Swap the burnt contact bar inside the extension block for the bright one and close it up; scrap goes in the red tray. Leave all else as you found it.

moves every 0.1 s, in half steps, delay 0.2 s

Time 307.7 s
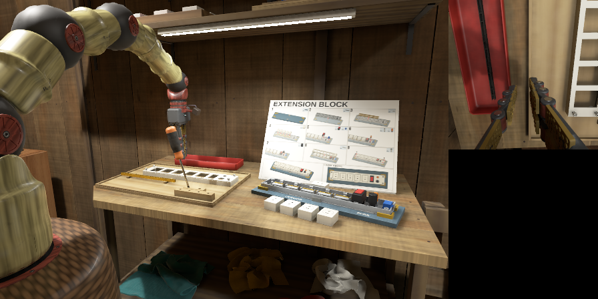C512 R449568547502600501460501408022e429459449

R401494427498504500500
R401494427498502500500
R401494429496502499500
R401496429496502499500
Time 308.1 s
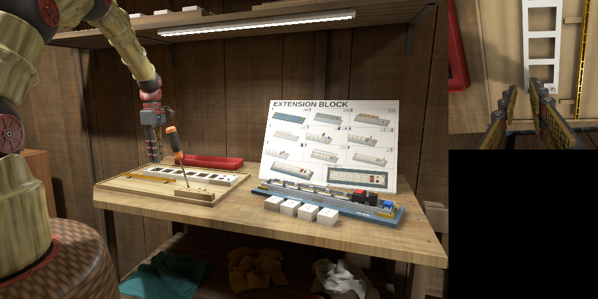C512 R428567531503600500458502409022e418446439

R413496438498502500500
R432496448498502500500
R458494468
R485498486
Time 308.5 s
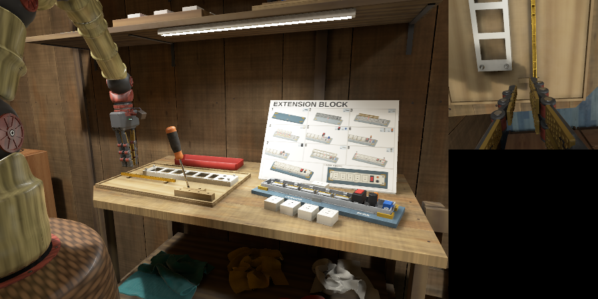C512 R411567519505600499457501410022e410440433

R498498498
hold
R500494498500500500497
R501504496
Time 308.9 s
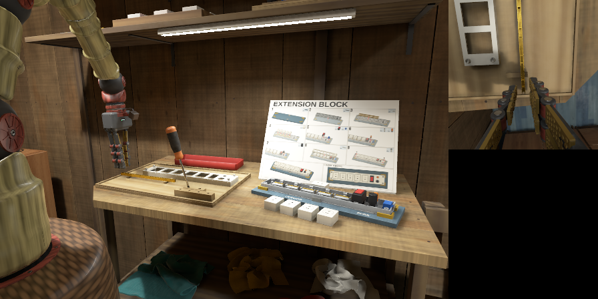C512 R407567517504600498457500410022e408438431

R503520497500500502500
R505528497500500502497
R505524497502498500497
R503514497
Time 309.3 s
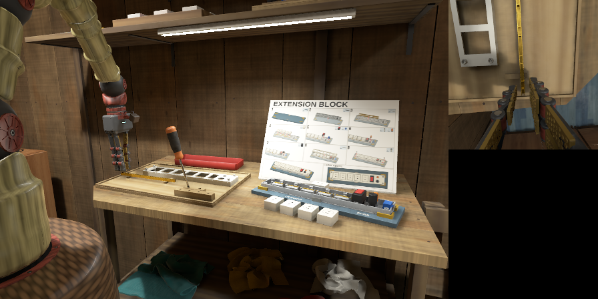C512 R408571517504600498457499410019e408440432

R501504496500500500500
Re500518502
R500496498500500500481
hold
